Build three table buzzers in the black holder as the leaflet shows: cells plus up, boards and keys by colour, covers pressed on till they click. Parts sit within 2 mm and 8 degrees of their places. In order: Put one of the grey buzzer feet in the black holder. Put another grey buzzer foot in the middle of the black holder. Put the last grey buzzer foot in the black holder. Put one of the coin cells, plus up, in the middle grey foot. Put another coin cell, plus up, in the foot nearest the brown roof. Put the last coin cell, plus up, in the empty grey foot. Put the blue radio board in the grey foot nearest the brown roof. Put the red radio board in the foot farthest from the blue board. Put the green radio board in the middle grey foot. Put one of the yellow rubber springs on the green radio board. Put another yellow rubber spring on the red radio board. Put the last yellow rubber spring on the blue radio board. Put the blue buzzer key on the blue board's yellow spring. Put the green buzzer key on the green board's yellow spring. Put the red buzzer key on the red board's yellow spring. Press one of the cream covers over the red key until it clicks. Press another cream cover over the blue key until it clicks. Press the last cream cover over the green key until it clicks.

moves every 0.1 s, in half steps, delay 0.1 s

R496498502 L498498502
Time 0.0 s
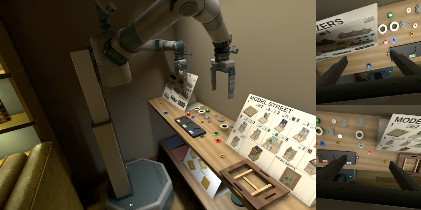C524 R569594463500600500530500405128e522482406 L530606573500600500530500404128e492539650

B500497500
B500490500
L498498498 B500481500
R500500494 B499471500
B499462500
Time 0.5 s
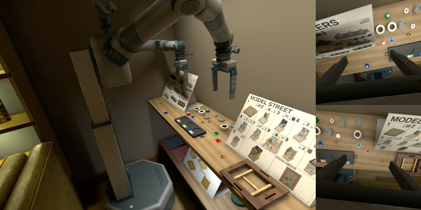C524 R570593459500600500530500405128e523482402 L531606569500600500530500405128e493539646

B499454500
B500448499
B499443500
B499439500
B499436500
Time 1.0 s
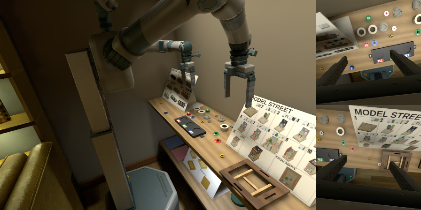C524 R578594432500600500530500405128e530483378 L539606542500600500530500404128e501539621

B499435499
B499436499
B499439500
B500443500
B500448500
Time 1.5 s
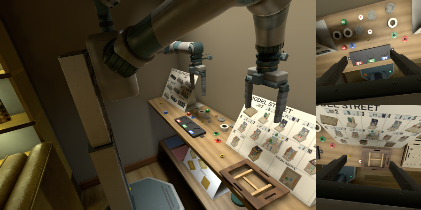C524 R588594398500600501530501404128e540483345 L549606508500600500529500404128e511539588

B499455500
B499462500
B499471499
B500480500
B500490500
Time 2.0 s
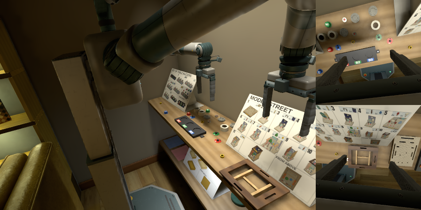C524 R594594378500600501529501404128e546482323 L555606488500600500529501404128e517539566

hold
hold
hold
hold
hold
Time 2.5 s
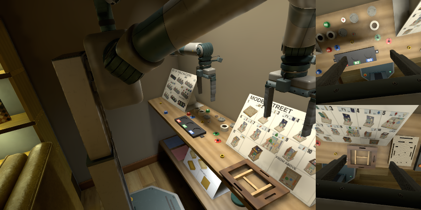C524 R594593378500600500530500404128e547482321 L555606488500600500529500404128e517539564

hold
hold
hold
hold
hold
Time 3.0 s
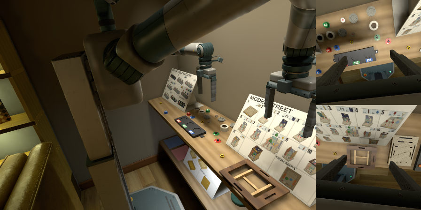C524 R594594377500600500529500404128e547483320 L555606487500600500529500404128e518539564

R498496496
R498496492500502500500
R497494486498504498500
R497490482498506498500
R497488476498506498500
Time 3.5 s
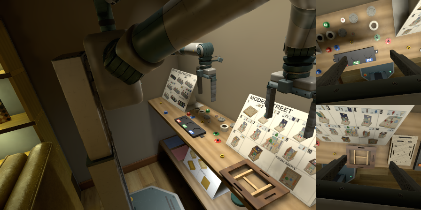C524 R594593376500600500528500404128e546483320 L555606487500600500529500404128e518539564

R496486470498508498500e488490493
R496486464496510496500
R495482458496512496500
R493482454496512496500
R493480448496514496500e475488482
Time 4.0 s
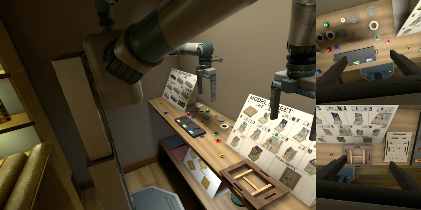C524 R594591369502600498522498403128e542481316 L555606487500600500529500404128e518539564

R491480444494516496500e473486482
R488480441494518496500e471484480
R484480437494518496500e466488476
R482480435496520496500e462490472
R480480433496520496500e458494469
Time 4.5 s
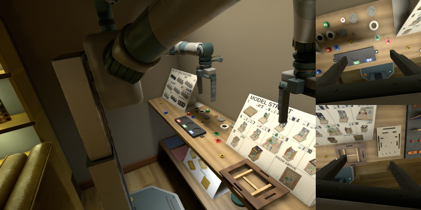C524 R593587357504600495511494401128e535479311 L555606487500600500529500404128e518539564

R476482431496522496500e458496469
R474484431496522498500e456498469
R470488432498524498500e454502467
R466492434498524498500e454506467
R464494438498526498500
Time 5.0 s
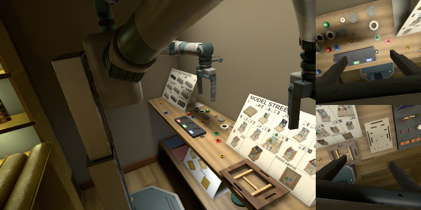C524 R588585343505600493495493400128e525478303 L555606487500600500529500404128e518539564

R460498440500526498500
R459502444500526500500
R455508451502524500500
R455512455502524500500e454528465
R454516463504524502500e456536465
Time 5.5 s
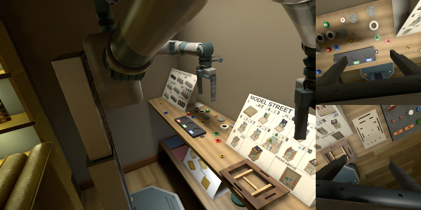C524 R581585332505600493478494403128e514481295 L555606487500600500529500404128e518539564

R454520469504524502500e460540466
R454524477504522504500e464546466
R455528485506520504500e466552468
R457532493506520504500e470558470
R458534501506518504500e472560472
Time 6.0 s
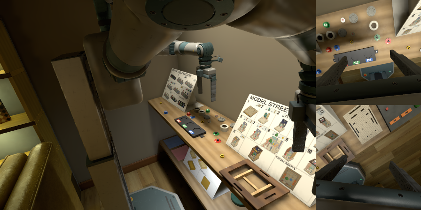C524 R573590326503600496463497407128e505488288 L555606487500600500529500404128e518539564

R460536506506516504500e476564473
R465536516508514504500e483564477
R467538522508514504500e487570479
R472536528508512504500e493572482
R474536534506510504500e499570486
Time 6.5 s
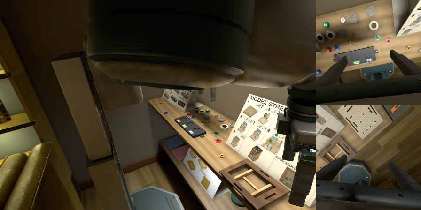C524 R566598328500600501453501412128e499499283 L555606487500600500529500404128e518539564

R476534540506508504500e507568492
R479532543506508506500e514566495
R483528547506506504500e518562499
R485526551506504504500e518560499
R489524551e524556503
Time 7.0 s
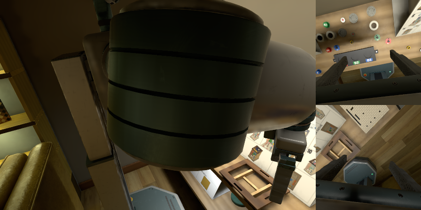C524 R562605336497600506448504415128e500511281 L555606487500600500529500404128e518539564

R491520553504502502500e528552504
R493518553504500502500e533544508
R495514552e535538510
R497512550e535534512
R499508548500498502500
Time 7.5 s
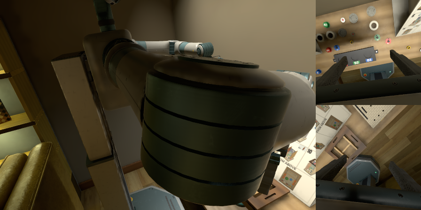C524 R561609346496600508448505415128e504520282 L555606487500600500529500404128e518539564

R499506546
R501504544498498500500
R501502542498498498500e537524514
R500498538498496498500e537512516 Le502498498
R502496536498496498500e539506516
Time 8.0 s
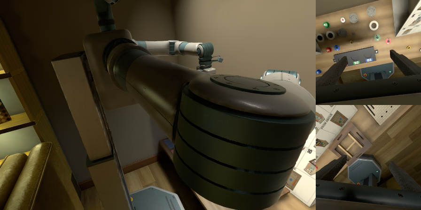C524 R561611354496600508449504414128e511526284 L555606487500600500529500404128e518539564

R504494534496496498500e539504516
R504494530496496498500e539504518
R504494528496496496500e533504516
R503492524496498496500e531500514
R503492520496498496500e529496514
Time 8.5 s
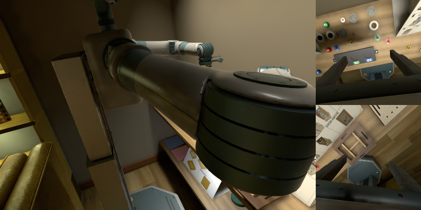C524 R562610360497600505451503413128e517527287 L555606487500600500529500404128e518539564

R503492518496498496500
R503492516496498498500
R503492514496498498500
R503492512496498498500
R503492510496498498500e521496511
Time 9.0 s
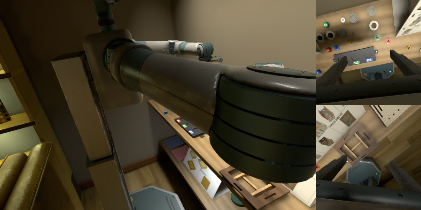C524 R563609363498600502452501412128e522527289 L555606487500600500529500404128e518539564

R500492508e516490507
R500494506498498498500
R500494506
R498496504498500498500
hold
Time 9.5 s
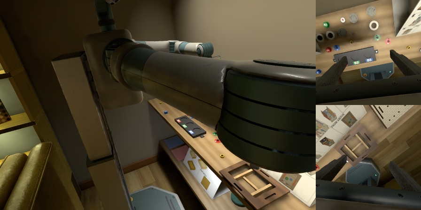C524 R564608365499600501453500412128e524526291 L555606487500600500529500404128e518539564

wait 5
R496496502
hold
hold
R496496502
hold
hold
L501512514500492500460
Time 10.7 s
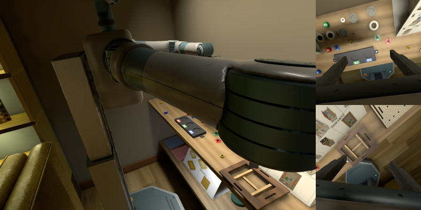C524 R564608365500600500453500412128e525526291 L555606487500600500529500404128e518539564

L504528532500480500460
L512558561500462500460
L517586587500448500473
L523608609500438498500
L525618619500434498500
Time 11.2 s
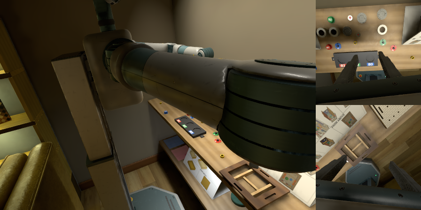C524 R564608365500600500453500412128e525526291 L557616497499600500548501413061e513543568

L525622621500432498500
L523626619500432498500
L523632611500432498500
L520632599502434498500
L514612573502444498500
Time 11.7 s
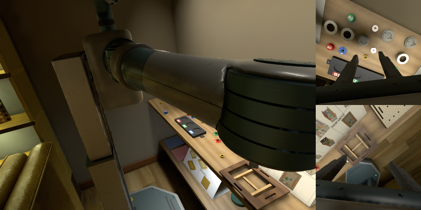C524 R564608365500600500453500412128e524526291 L563641519499600499583500444061e501555575

L507586548502456498500
L503550524
L498524508500486498500
hold
L498502500
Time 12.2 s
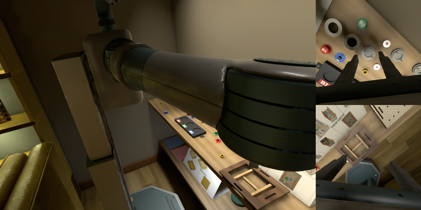C524 R564608365500600500453500412128e524526291 L564655527500600500594500465061e497563575

hold
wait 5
L496496500
hold
hold
hold
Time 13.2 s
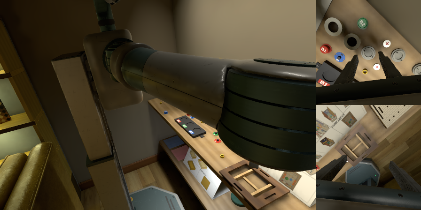C524 R564608365500600500453500412128e524526291 L564655527500600500594500465061e497564575

L498498502
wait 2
L498514502
L498530502
L498542502
L498542502
L498530500
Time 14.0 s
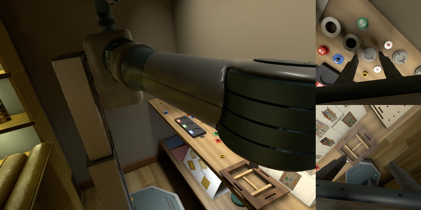C524 R564608365500600500453500412128e524526291 L564659527500600500594500466061e497565574

L498520500
hold
hold
hold
L498498500502500500476
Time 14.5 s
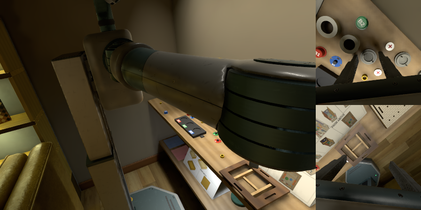C524 R564608365500600500453500412128e524526291 L564663527500600500594500465061e497568572

hold
L498498500
hold
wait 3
L496480500
L492460500
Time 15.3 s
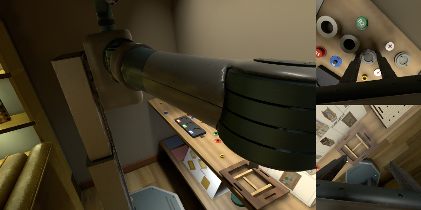C524 R564608365500600500453500412128e524526291 L564663527500600501594500465047e498568572

L476432501
L452414499
L416418499
L380434497498500500500
L349462495
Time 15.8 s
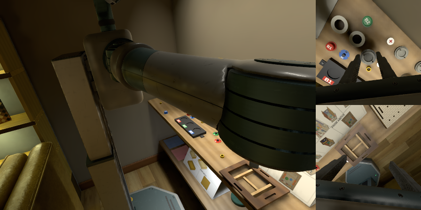C524 R564608365500600500453500412128e524526291 L558651527501600501594500465047e494562578

L337486494
L343516494
L364538496
L402552496e449520515
L442552498
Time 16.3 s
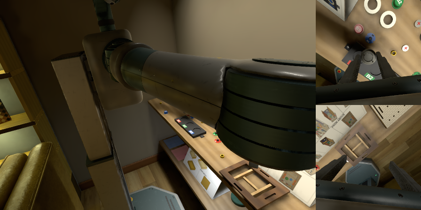C524 R564607365500600500453500412128e524526291 L530649526501600500594499465047e476562589

L474536500
L488520501
L496506500
hold
hold
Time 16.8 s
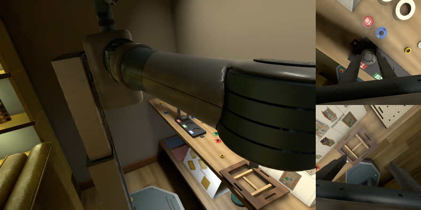C524 R564608365500600500453500412128e525526291 L523656526500600500594500466047e472564590

L498500498
hold
L498504498500498502500
L496510500
L496516500
L498518500
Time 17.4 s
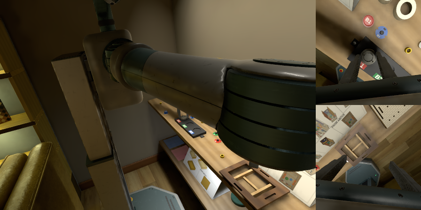C524 R564608365500600500453500412128e525526291 L523657525500600500594500466047e472565589

L498516500
L498512500
hold
hold
hold
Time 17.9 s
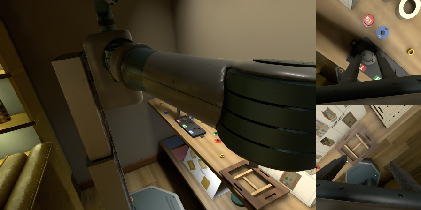C524 R564608365500600500453500412128e525526291 L522660525499600500594501466047e472566588

L498500500500500498516
hold
hold
hold
hold
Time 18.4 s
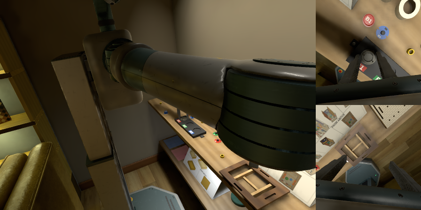C524 R564608365500600500453500412128e525526291 L522660525500600500594500466047e472566589

hold
L498500502
L498482502
L500464500
L510438495500504500500
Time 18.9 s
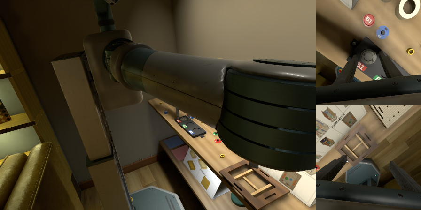C524 R564608365500600500453500412128e525526291 L522659525500600500594500466063e472566589

L525424486500512500497
L560430472500526500500
L596450458502538500500
L627472452504550498500
L645486453504556498500
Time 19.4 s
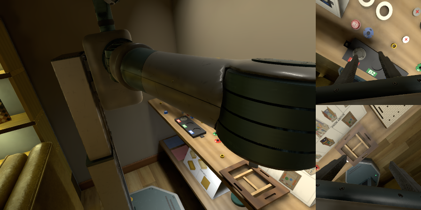C524 R564607365500600500453500412128e525526291 L533647521501600501588500453060e480561587

L656492462504560496500
L658496470504560496500
L661498480504562494500
L661504486504562494500
L652518491504560494500
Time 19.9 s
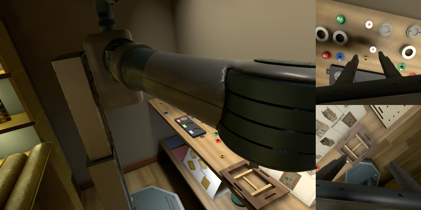C524 R564608365500600500453500412128e524526291 L564647514503600502562500422060e502559573

L636532494502558494500
L596542496502548494500
L558544500502536494500
L526532502
L508520502500510496500
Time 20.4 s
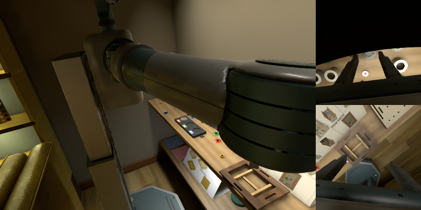C524 R564608365500600500453500412128e524526291 L586653513506600502532500405060e515559559

hold
L498502502
hold
hold
L498514502
L498528502502500500500
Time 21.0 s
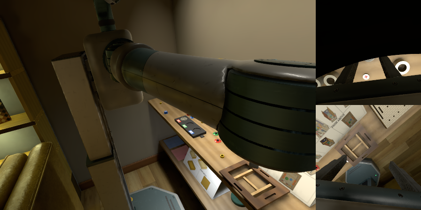C524 R564608365500600500453500412128e524526291 L587655513507600502530500405060e515561558

L498540502
L498538500
L498530500
L498520500
hold
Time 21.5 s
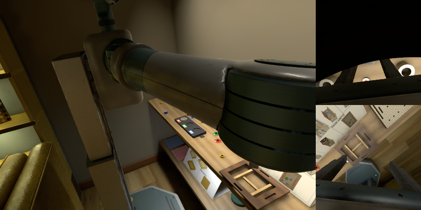C524 R564608365500600500453500412128e524526291 L587661513507600503530501404060e515564555

hold
hold
L496498502500500500477
hold
hold
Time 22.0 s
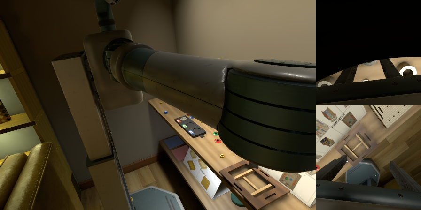C524 R564608365500600500453500412128e524526291 L587663513507600503530501404048e515565555

L498498500
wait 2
R499504518500500500460 L496480500
R500510538500500500460 L492460500498498498500
R503522576500500500460 L476436499498494498500
R505534612500498500473 L452422497498490500500
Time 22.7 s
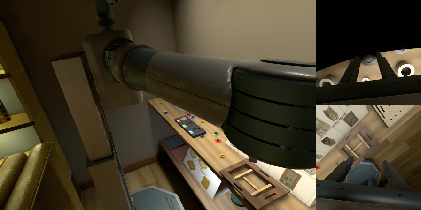C524 R564609368500600500453500412088e526526292 L586660513507600503530500405047e515564556

R507542640e624528601 L415424491500484502500
R505548654e629534618 L383434487500482502500
R506550658e627536637 L353456483500480502500
R504552660e617540645 L335474482498478502500
R506552662 L326490481498478502500
